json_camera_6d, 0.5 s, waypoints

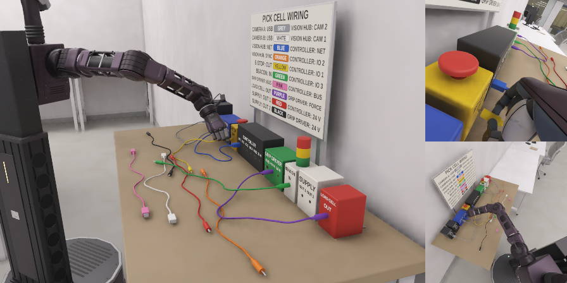R 54 1 1269, 38 85 36, 24 29 -93, 3, tips 15 26 91, 16 44 93, 6 38 53, -9 36 47, -18 35 43. Base. Camera 417, -2 -95 -30
{"arm": {"position": [0.054, 0.001, 1.269], "rotation": [0.891, -0.444, 0.093, 0.239, 0.287, -0.927], "gripper": 0.003, "thumb": [0.015, 0.026, 0.091], "index": [0.016, 0.044, 0.093], "middle": [0.006, 0.038, 0.053], "ring": [-0.009, 0.036, 0.047], "little": [-0.018, 0.035, 0.043]}, "base": [0.000, 0.000, 0.000]}

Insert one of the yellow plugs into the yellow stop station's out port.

{"arm": {"position": [0.055, 0.001, 1.272], "rotation": [0.891, -0.444, 0.097, 0.244, 0.288, -0.926], "gripper": 0.013, "thumb": [0.015, 0.022, 0.091], "index": [0.014, 0.056, 0.092], "middle": [0.006, 0.036, 0.058], "ring": [-0.009, 0.035, 0.050], "little": [-0.018, 0.034, 0.046]}, "base": [0.000, 0.000, 0.000]}
